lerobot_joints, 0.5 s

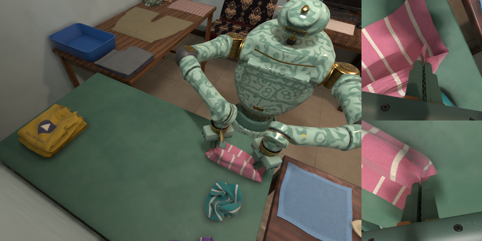R joints 119 25 -106 89 -108 95 -9, 577 -115 839, 0 0 -100, 67 -74 0, 2. L joints 109 20 -92 85 126 -108 55, 578 73 841, 0 1 -100, 70 71 1, 2. Torso joints 169. Base. Camera 1053 -38 1541, -57 -29 -77, -49 87 3
{"right_j1.pos": 118.8, "right_j2.pos": 25.3, "right_j3.pos": -106.2, "right_j4.pos": 89.2, "right_j5.pos": -107.8, "right_j6.pos": 94.8, "right_j7.pos": -9.4, "right_grip.pos": 2, "left_j1.pos": 109.4, "left_j2.pos": 19.9, "left_j3.pos": -92.4, "left_j4.pos": 84.9, "left_j5.pos": 126.4, "left_j6.pos": -107.9, "left_j7.pos": 54.6, "left_grip.pos": 2, "t1.pos": 169.0, "forward.pos": 0.0, "left.pos": 0.0, "turn_left.pos": 0.0}

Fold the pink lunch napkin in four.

{"right_j1.pos": 118.1, "right_j2.pos": 26.2, "right_j3.pos": -105.4, "right_j4.pos": 95.8, "right_j5.pos": -109.4, "right_j6.pos": 94.1, "right_j7.pos": -0.3, "right_grip.pos": 4, "left_j1.pos": 108.7, "left_j2.pos": 23.8, "left_j3.pos": -92.7, "left_j4.pos": 92.8, "left_j5.pos": 125.0, "left_j6.pos": -106.8, "left_j7.pos": 55.2, "left_grip.pos": 0, "t1.pos": 169.0, "forward.pos": 0.0, "left.pos": 0.3, "turn_left.pos": 0.0}
